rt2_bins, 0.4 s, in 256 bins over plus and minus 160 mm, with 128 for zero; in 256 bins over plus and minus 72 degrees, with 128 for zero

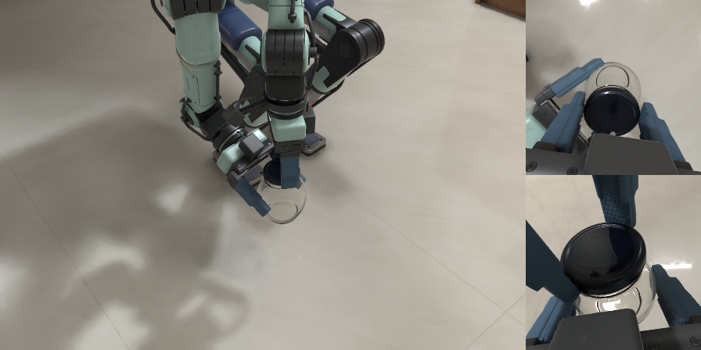R 312 -214 222, 87 15 -47, 16 -99 0, 87. L 319 -208 287, 0 -1 -100, 86 -50 0, 65. Camera 862 -649 898, -60 44 -67, 61 79 -4

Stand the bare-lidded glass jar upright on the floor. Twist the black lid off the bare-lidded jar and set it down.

0 128 128 128 128 128 129 45 128 128 129 128 128 128 106
